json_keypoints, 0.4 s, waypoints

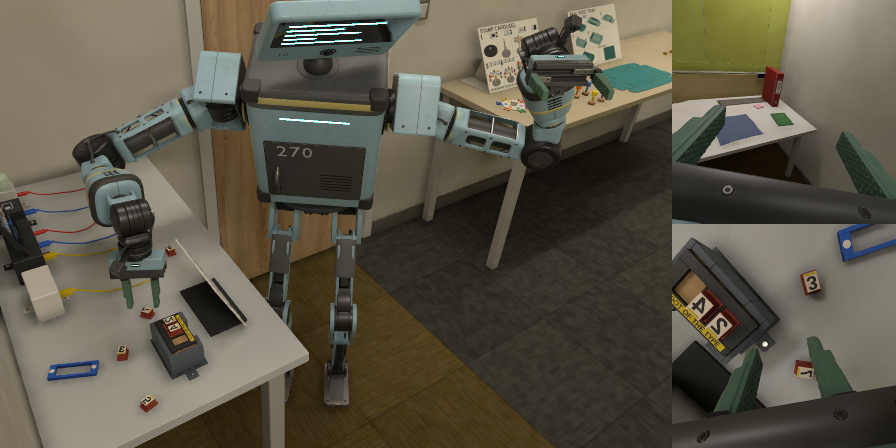R 503 -346 103, 18 3 -98, 16 -99 0, 46. L 393 498 613, 99 8 -7, 7 -100 -5, 110. Camera 1394 81 994, -81 -1 -58, -5 100 5
{"right": {"points": [481.5, -350.3, 220.7, 497.8, -313.8, 102.9, 508.2, -378.8, 102.6]}, "left": {"points": [273.4, 489.2, 620.9, 397.5, 433.5, 609.2, 388.1, 563.0, 616.1]}}

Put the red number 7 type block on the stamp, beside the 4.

{"right": {"points": [418.7, -363.7, 178.2, 446.4, -334.9, 60.4, 432.2, -399.1, 59.8]}, "left": {"points": [273.9, 489.4, 620.8, 398.0, 433.9, 609.0, 388.5, 563.4, 615.9]}}
